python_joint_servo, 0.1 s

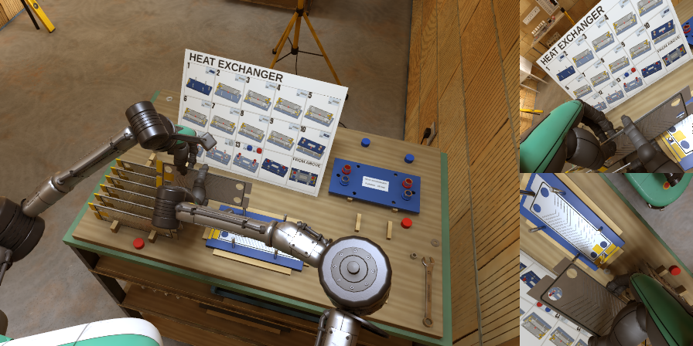R joints 110 12 -105 99 65 -69 -88, 545 68 173, 96 9 -27, -27 5 -96, 66, tips 15 6 124, 24 89 125, 6 85 125, -10 41 60, -22 41 54. L joints 77 30 -51 95 51 -103 48, 551 110 211, -15 0 -99, -99 -2 15, 2, tips 16 -37 124, 25 -54 125, 5 -54 125, -11 -43 56, -22 -42 51. Torso joints 283. Base. Camera 85 -162 907, 58 13 -81, 26 -97 4
right.servo_j([1.926, 0.215, -1.828, 1.725, 1.130, -1.210, -1.535])
right.gripper.move(0.066)
right.move_thumb(0.015, 0.006, 0.124)
right.move_index(0.024, 0.089, 0.125)
right.move_middle(0.006, 0.085, 0.125)
right.move_ring(-0.010, 0.041, 0.060)
right.move_little(-0.022, 0.041, 0.054)
left.servo_j([1.350, 0.517, -0.896, 1.660, 0.889, -1.796, 0.844])
left.gripper.move(0.002)
left.move_thumb(0.016, -0.037, 0.124)
left.move_index(0.025, -0.054, 0.125)
left.move_middle(0.005, -0.054, 0.125)
left.move_ring(-0.011, -0.043, 0.056)
left.move_little(-0.022, -0.042, 0.051)
torso.move(0.283)
base.move(0.000, 0.000, 0.000)

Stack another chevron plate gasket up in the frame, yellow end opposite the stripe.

right.servo_j([1.927, 0.219, -1.828, 1.729, 1.131, -1.211, -1.537])
right.gripper.move(0.051)
right.move_thumb(0.016, 0.011, 0.124)
right.move_index(0.023, 0.086, 0.125)
right.move_middle(0.006, 0.084, 0.124)
right.move_ring(-0.010, 0.041, 0.059)
right.move_little(-0.021, 0.041, 0.054)
left.servo_j([1.375, 0.519, -0.880, 1.640, 0.905, -1.813, 0.822])
left.gripper.move(0.006)
left.move_thumb(0.016, -0.035, 0.124)
left.move_index(0.025, -0.057, 0.125)
left.move_middle(0.005, -0.056, 0.125)
left.move_little(-0.021, -0.041, 0.052)
